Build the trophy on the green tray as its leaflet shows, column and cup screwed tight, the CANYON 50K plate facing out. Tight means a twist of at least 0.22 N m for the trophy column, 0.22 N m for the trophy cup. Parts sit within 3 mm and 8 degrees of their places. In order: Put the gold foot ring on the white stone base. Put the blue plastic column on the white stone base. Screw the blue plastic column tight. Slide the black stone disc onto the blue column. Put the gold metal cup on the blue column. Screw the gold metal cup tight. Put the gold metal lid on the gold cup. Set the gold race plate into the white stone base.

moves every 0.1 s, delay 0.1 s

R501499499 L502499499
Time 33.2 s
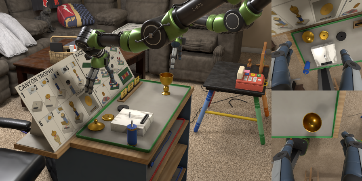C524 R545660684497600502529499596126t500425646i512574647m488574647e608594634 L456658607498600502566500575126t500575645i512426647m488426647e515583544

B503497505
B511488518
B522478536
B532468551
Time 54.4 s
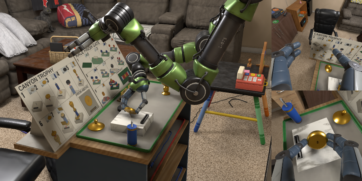C524 R489686604466575442419508558050t500467645i512533646m488534646e576622635 L440600558420557517521500598087t500553646i512449647m488448647e544626528

R500491496511518486500
R500493495513521483500
R499493495514522482500
R499494495514523482500
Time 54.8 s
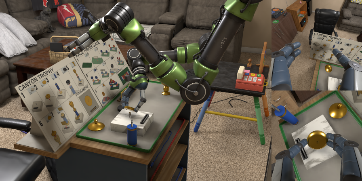C524 R488683603470587460435512575050t500467645i512533646m488534646e579623632 L440599558420557517521500598087t500553646i512449647m488448647e544626528

R498494495514523482500
R498494495514523482500
R498494495514523482500
R499496495514522483500
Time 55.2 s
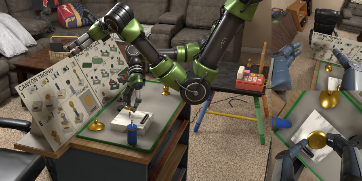C524 R488682602483597483461510591050t500467645i512533646m488534646e576622628 L440600558420557517521500598087t500553646i512449647m488448647e544626528

R499498496512519486500
R499500497509514489500
R500501498506509493500
R501502500503505496500 L502499501
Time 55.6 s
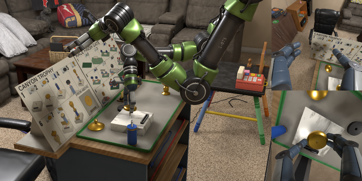C524 R487682601498600498482502598050t500467645i512533646m488534646e571618625 L440600558420557517521500598087t500553646i512449647m488448647e544626528

hold
hold
hold
R501499500
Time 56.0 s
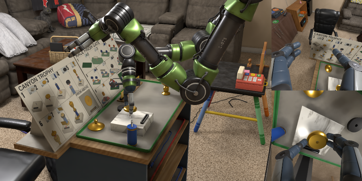C524 R487683601500600500485500599050t500467645i512533646m488534646e571618625 L440600558420557517521500598087t500553646i512449647m488448647e544627528

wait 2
R501500500
R501502501
R501504501
R501506501
R501507500
